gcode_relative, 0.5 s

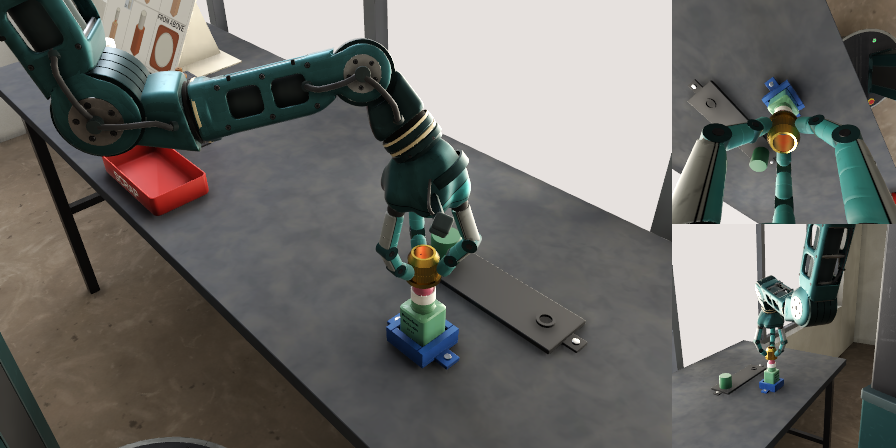R 475 -139 142, 0 0 -100, -71 70 0, 32, tips 0 -25 152, 21 12 152, -21 12 152. Base. Camera 206 -698 667, 23 77 -60, 94 -33 -6

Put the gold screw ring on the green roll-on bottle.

G91 G1 X0.3 Y-0.5 Z-28.2 A-0.4 B0.0 C0.0 S17.0
